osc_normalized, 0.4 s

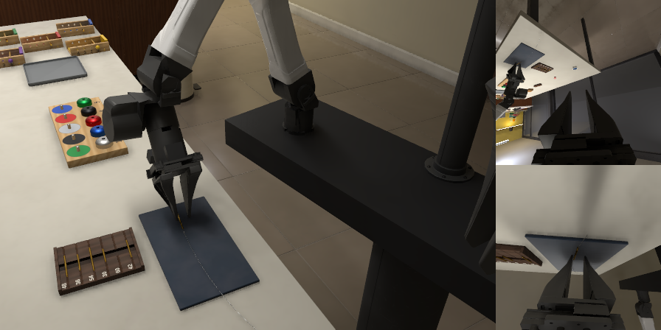R 394 -252 18, 16 63 -76, -97 25 1, 20. L 422 246 319, 58 -49 -65, 68 73 6, 26. Camera 702 325 545, -52 -65 -55, -78 63 0

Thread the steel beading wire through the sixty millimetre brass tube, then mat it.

[-0.014, 0.001, 0.021, 0.001, 0.015, 0.004, 0.47, 0.000, 0.000, 0.000, 0.000, 0.000, 0.000, 0.31]
